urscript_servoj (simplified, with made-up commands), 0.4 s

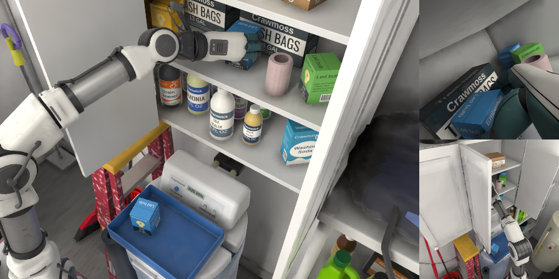R joints -39 3 -58 78 154 -29 -81, 895 -287 1506, 90 9 -42, 16 -98 13, 64, tips 15 6 125, 21 86 126, 4 83 126, -12 85 122. Camera 168 -639 1991, 59 36 -73, 53 -85 1
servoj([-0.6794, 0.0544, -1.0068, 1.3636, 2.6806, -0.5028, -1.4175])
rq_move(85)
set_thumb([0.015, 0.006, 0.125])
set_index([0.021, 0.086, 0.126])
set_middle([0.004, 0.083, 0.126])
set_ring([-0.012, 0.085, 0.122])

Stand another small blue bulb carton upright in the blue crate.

rq_move(130)
set_thumb([0.015, 0.018, 0.125])
set_index([0.021, 0.079, 0.125])
set_middle([0.004, 0.079, 0.125])
set_ring([-0.012, 0.079, 0.122])
